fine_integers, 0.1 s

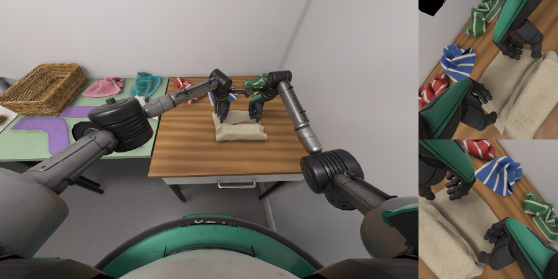R 575 -224 844, -36 -10 -93, 89 24 -38, 27, tips 15 26 124, 21 68 126, 4 67 125, -13 68 121, -28 70 109. L 569 -65 848, -31 10 -95, -90 30 32, 26, tips 15 -26 124, 21 -68 125, 4 -68 125, -13 -68 122, -27 -70 109. Base. Head 0 52. Camera 104 0 1346, 57 0 -82, 0 -100 0
57499,-22351,84419,-17492,-22807,4488,2652,1526,2590,12426,2137,6766,12579,398,6718,12493,-1282,6808,12124,-2768,6986,10946,56909,-6516,84840,17063,-23691,-3920,2646,1545,-2614,12423,2105,-6759,12508,430,-6761,12500,-1270,-6816,12194,-2745,-7007,10949,0,0,0,-6,8995

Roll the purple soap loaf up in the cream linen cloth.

58500,-22411,84383,-17810,-23229,3723,2664,1507,2561,12429,2134,6772,12577,396,6711,12496,-1280,6815,12121,-2762,6993,10944,57941,-6436,84703,17361,-24101,-3150,2660,1547,-2573,12408,2128,-6830,12487,443,-6739,12504,-1268,-6822,12191,-2766,-6939,10897,3,-12,-1,-7,8993
